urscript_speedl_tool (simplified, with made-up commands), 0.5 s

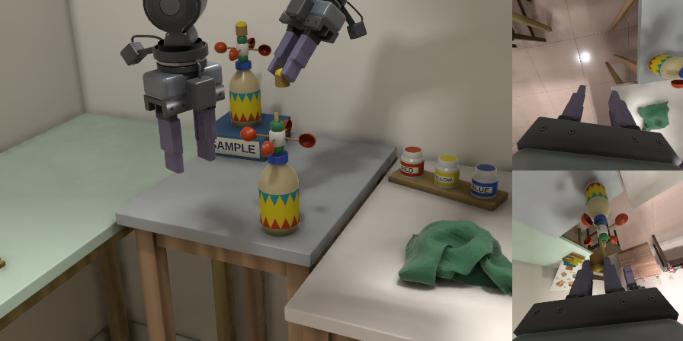R 32 299 1075, -53 75 -40, 61 0 -80, 23. L -104 348 843, 0 100 0, 73 0 68, 44. Base. Camera 571, -2 40 91, 100 4 0

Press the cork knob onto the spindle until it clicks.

right: speedl(in_tool([-0.012, 0.036, 0.067, 0.09, -0.02, 0.09]), a=5)
right: rq_move(255)
left: speedl(in_tool([0.000, 0.000, 0.000, 0.00, 0.00, 0.00]), a=5)
left: rq_move(136)
set_base([0.000, 0.000, 0.000])
